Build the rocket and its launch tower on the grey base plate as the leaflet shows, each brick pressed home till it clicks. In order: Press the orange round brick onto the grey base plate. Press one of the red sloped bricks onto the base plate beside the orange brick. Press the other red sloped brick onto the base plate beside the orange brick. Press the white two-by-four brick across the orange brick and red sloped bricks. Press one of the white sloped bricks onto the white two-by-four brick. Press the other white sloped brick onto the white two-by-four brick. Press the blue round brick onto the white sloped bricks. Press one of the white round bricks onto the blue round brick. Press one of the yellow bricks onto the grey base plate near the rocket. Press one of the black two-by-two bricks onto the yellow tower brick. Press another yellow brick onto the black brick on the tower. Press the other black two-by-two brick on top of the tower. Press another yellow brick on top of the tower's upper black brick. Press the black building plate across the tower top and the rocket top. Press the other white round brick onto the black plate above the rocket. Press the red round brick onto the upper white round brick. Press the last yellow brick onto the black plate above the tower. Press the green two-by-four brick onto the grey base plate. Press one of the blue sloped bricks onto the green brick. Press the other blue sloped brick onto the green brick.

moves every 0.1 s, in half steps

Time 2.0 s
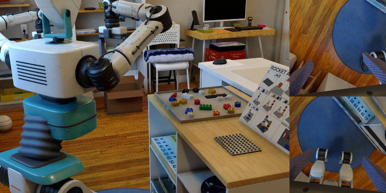C519 R459592635500600500581500442128e510536577 L357606710500600500581500442128e311549656

B500500569
B500500563
B500500557
B500500550
B500500543
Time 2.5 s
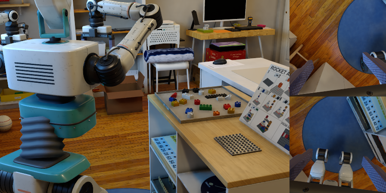C519 R441592645500600500592500461128e503536601 L325606696500600500592500461128e291549632

R503500500 L503500500 B500500535
B500500527
L502500501 B500500518
L502500501 B500500509
L502500501 B502500502
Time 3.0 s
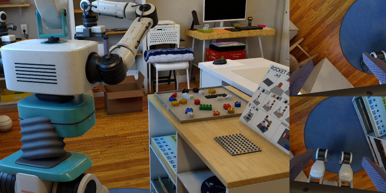C519 R434592647500600500595500468128e499536610 L315606690500600500595500468128e285549622

B509500500
R502500501 B518500500
B528500500
B536500500
B544500500
